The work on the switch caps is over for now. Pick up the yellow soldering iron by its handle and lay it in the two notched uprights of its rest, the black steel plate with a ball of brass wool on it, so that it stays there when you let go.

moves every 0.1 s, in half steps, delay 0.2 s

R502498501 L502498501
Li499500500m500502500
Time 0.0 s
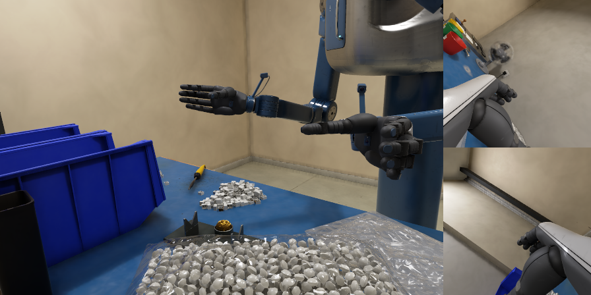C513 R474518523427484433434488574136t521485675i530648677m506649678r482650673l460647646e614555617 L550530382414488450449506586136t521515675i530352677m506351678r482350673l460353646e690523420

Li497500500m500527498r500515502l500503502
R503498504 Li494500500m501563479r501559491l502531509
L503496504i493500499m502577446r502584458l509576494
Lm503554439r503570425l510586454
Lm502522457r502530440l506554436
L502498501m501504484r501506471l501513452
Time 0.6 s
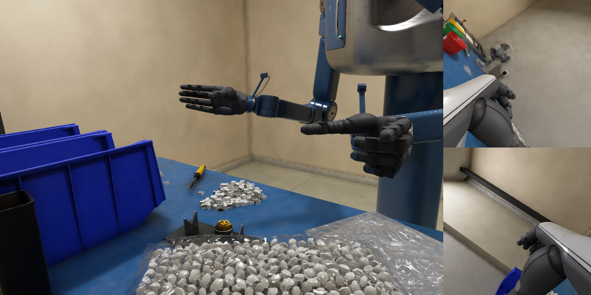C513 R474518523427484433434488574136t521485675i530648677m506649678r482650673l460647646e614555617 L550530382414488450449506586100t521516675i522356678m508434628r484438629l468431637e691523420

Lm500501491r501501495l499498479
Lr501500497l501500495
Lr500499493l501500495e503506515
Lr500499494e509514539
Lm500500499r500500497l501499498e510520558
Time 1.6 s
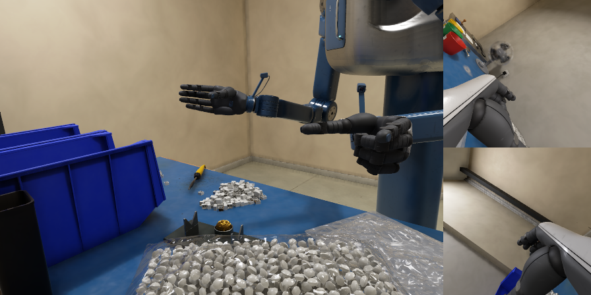C513 R474518523427484433434488574136t521485675i530648677m506649678r482650673l460647646e614555617 L550530382414488450449506586097t521516675i522357678m509438605r486443594l470444585e693528436

Le499518565
Le496516566
Lt500499500i500499500e495514563
L498496508497506501500t500496501i500503500e502504535
R503498504 L494494515495512502500t500493501i500506500
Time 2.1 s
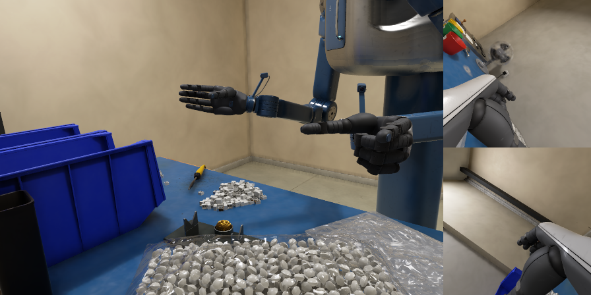C513 R474518523427484433434488574136t521485675i530648677m506649678r482650673l460647646e614555617 L550530382414488450449506586097t521516675i522357678m509438605r486443594l470444585e693532450

R502496505 L487494525490520501500t500491501i500509500
R502496505 L480492533488528501500t500490501i500509500
R502494508 L475492539487534500500t499490500i499510500
R501494510 L472492544485536499500t499489500i499510500
R502494513 L468496546483538498500t500489500i500511500
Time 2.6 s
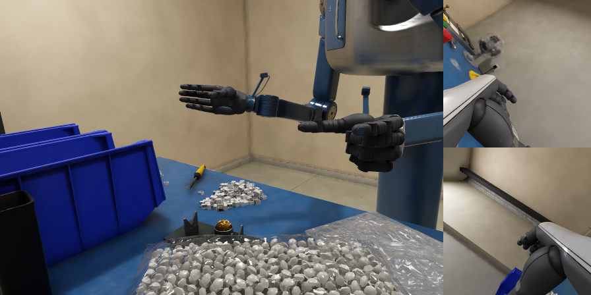C513 R474517524427484433434488574136t521485675i530648677m506649678r482650673l460647646e614555617 L545529389407484468466513593077t521502677i522370678m509438605r486443594l470444585e697527445

R501494514 L467496548483538498500t500489500i500511500
R501494514 L465498547481536497500t500489500i500511499e497464405
R501492514 L465498549482536495500t500490500i500510493
R501492514 L465500549481536492500t500491498i500510486
R502492517 L464502551481536492500t500491492i501509482
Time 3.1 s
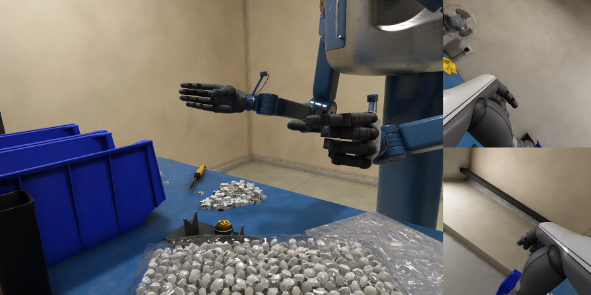C513 R474516527427484433434488574136t521485675i530648677m506649678r482650673l460647646e615554620 L536529403401485501496528596050t521485677i521389676m509438605r486443594l470444585e697519424

R502494517 L463502553480536491500t501490484i501503491
R502494517 L460502553478534490500t501493486i502503493
R501492514 L460504553477532488500i501503496
R501492514 L460506553477532488500t501496492
R501492514 L460506553478532486500t500497499i500501501l500500499
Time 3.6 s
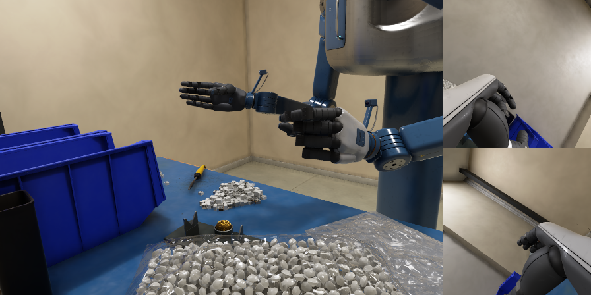C513 R474515530427484433434488574136t521485675i530648677m506649678r482650673l460647646e615554623 L526531418405496531527543586031t522471661i523399657m509438605r486443594l470444585e690513404

R501494514 L459506555476530485500t500501500i499500500l500500499
R501494514 L458506557475530484500t501499498i500500499l500501500e448474431
R502494513 L458508557475528484500t500499501i501503498m500500499r500500499l500500499e447478438
R503494511 L458510557473526483500t500499498i500499500m501500500r500500501l500500501
R502496508 L460510558470524484500t500499498i500499501m500500501r500500501
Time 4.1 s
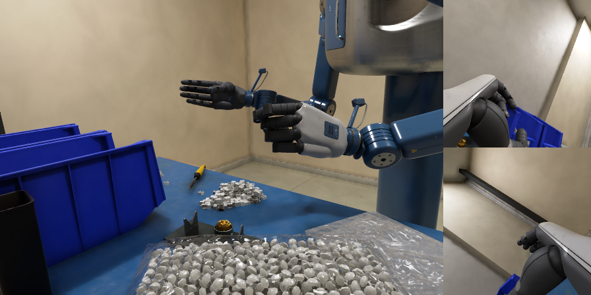C513 R474514533427484433434489574136t521485675i530648677m506649678r482650673l460647646e615553625 L516534432416513552551553568028t523469657i523400656m509438605r486443594l470445584e681508391

R502496508 L459510560471524482500m500500501
L459512560471522482500l501500500
L461512556471518482500t500500499r500500499
L466510554472516485500
L469508554474514486500e491612622
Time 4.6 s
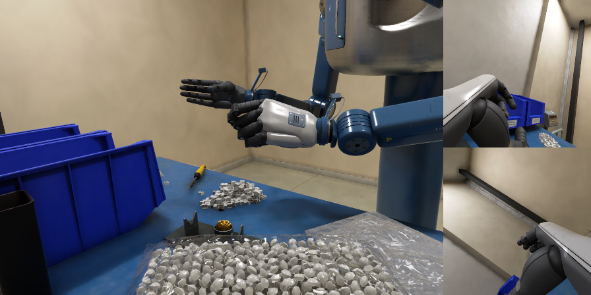C513 R474513535427484433434488574136t521485675i530648677m506649678r482650673l460647646e616553626 L505541448433542561572557540027t523467655i524399657m509438606r486443594l470445585e668514387

L464512558472512485500
L459518560468512483500
L457520563466510484500
L457524563463508485500
L458526566463506485500
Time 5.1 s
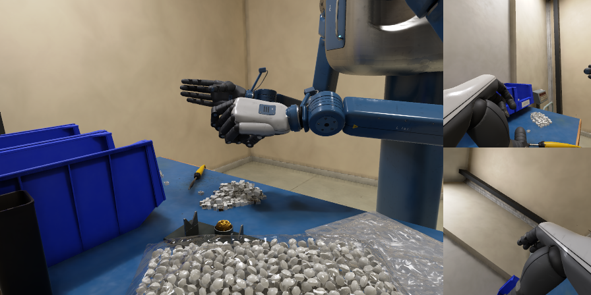C513 R474513535427484433434489574136t521485675i530648677m506649678r482650673l460647646e616553626 L497546461446563556582554518027t523467654i524399657m509438606r486443594l470445585e663536412

L460526567463504485500
L460530565462502486500
L462534566461500488500
L463536564462498491500e432530572
L467538562463496494500e439518546
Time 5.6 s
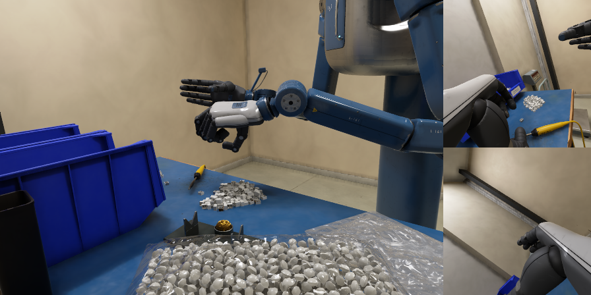C513 R474513535427484433434489574136t521485675i530648677m506649678r482650673l460647646e616553626 L486557478458586531589545497027t523467654i524399657m509438606r486443594l470445585e640553438

L473540551466494495500e450510525
L478536541473496499500e459506512
L484532530487498500500e471502491
L490524519e478496474
Le487496477
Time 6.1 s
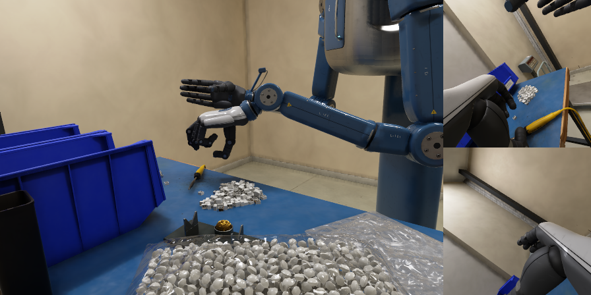C513 R474513535427484433434489574136t521485675i530648677m506649678r482650673l460647646e616553626 L479568489461592507591539489027t523467654i524399657m509438606r486443594l470445585e629555444

hold
L504498502
hold
hold
R502498501
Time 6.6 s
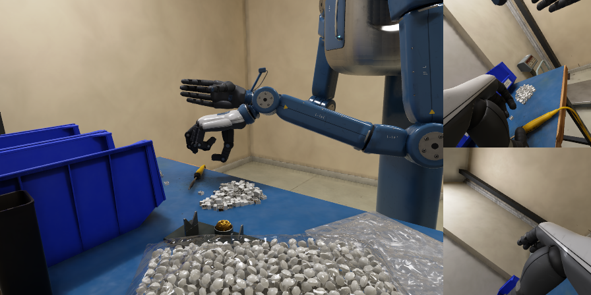C513 R474513535427484433434488574136t521485675i530648677m506649678r482650673l460647646e616553626 L478569490461592507591539490027t523467654i524399657m509438606r486443594l470445585e627555442

R502496501 L503496499
R504496500
hold
hold
hold
L490510501499500490500t501496500i500501499
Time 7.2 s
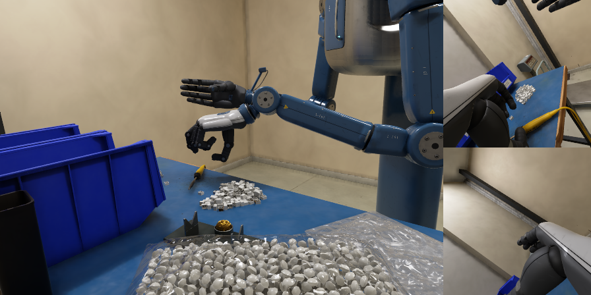C513 R475513535427484433434488574136t521485675i530648677m506649678r482650673l460647646e616553626 L478569490461592507591539490027t523467654i524399657m509438606r486443594l470445585e627555442

L480522503495500479500t501494500i500504499
L473532504494500469500i501505500
L474536502492500464500i500505500
R502498501 L478534502493500462500t500500499i500501500m500500499l500500499
L483534502494500465500t500496498i500504498m500500496r500499497l500499497e407488495
L491534500494500477500t500500501i500501500m500499500r499500500l500499500e439488487
